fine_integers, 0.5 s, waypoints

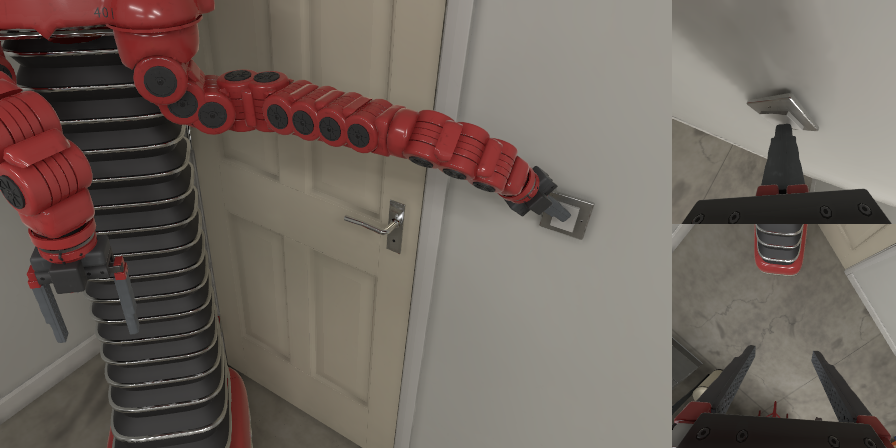R 588 91 1257, 0 0 -100, 0 100 0, 80. L 377 892 1209, -14 78 -60, 7 62 78, 0. Camera 1151 309 1792, -80 15 -58, 18 98 1
58762,9077,125735,13,-31396,24,8000,37683,89207,120938,-59,-26793,-13080,0

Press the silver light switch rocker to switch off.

58756,9033,125729,10,-31407,12,8000,37110,89712,120970,-40,-26784,-13068,0
